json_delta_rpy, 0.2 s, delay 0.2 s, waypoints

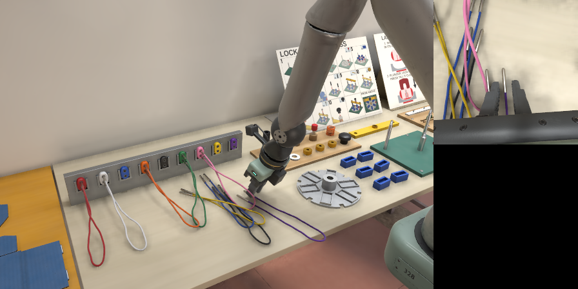R 212 -425 22, 12 -36 -93, -95 -30 -1, 18. Camera 663 232 606, -40 -77 -49, -89 46 0

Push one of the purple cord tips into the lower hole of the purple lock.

{"arm": {"position": {"x": 2.9, "y": 1.0, "z": -8.0}, "rotation": {"roll": 0.1, "pitch": 0.4, "yaw": 0.2}}}
